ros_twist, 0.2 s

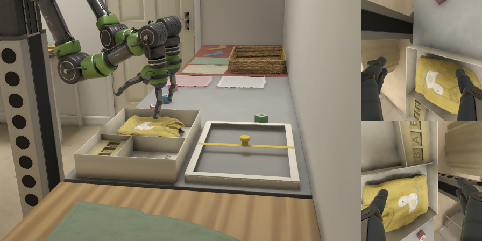R 452 -370 165, -54 4 -84, -84 6 55, 126, tips 0 -74 146, 12 73 146, -12 73 147. L 469 -153 168, -55 4 -84, 83 -6 -55, 126, tips 0 75 145, 12 -73 147, -12 -73 146. Base. Camera 762 -1699 560, -12 94 -32, 99 12 -3

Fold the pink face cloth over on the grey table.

right_twist: {linear: {x: 0.001, y: 0.006, z: 0.002}, angular: {x: 0.00, y: 0.00, z: 0.00}}
right_gripper: {position: 0.126}
right_thumb: {thumb_x: 0.000, thumb_y: 0.000, thumb_z: 0.000}
right_index: {index_x: 0.000, index_y: 0.000, index_z: 0.000}
right_middle: {middle_x: 0.000, middle_y: 0.000, middle_z: 0.000}
left_twist: {linear: {x: 0.001, y: 0.005, z: 0.000}, angular: {x: 0.00, y: 0.00, z: 0.00}}
left_gripper: {position: 0.126}
left_thumb: {thumb_x: 0.000, thumb_y: 0.000, thumb_z: 0.000}
left_index: {index_x: 0.000, index_y: 0.000, index_z: 0.000}
left_middle: {middle_x: 0.000, middle_y: 0.000, middle_z: 0.000}
cmd_vel: {linear: {x: 0.009, y: 0.116}, angular: {z: -0.02}}
